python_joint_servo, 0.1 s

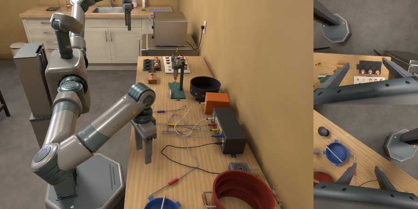R joints 91 97 -62 117 104 -115 9, 338 -580 165, 0 0 -100, -24 97 0, 70. L joints -4 125 18 86 125 -103 7, 444 572 342, 0 0 -100, 0 100 0, 128. Torso joints 603. Base. Camera 230 -1222 814, 20 81 -55, 97 -23 1
right.servo_j([1.582, 1.693, -1.083, 2.040, 1.812, -2.010, 0.163])
right.gripper.move(0.070)
left.servo_j([-0.065, 2.174, 0.313, 1.507, 2.175, -1.800, 0.125])
left.gripper.move(0.128)
torso.move(0.603)
base.move(0.000, 0.000, 0.000)

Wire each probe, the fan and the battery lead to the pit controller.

finish()
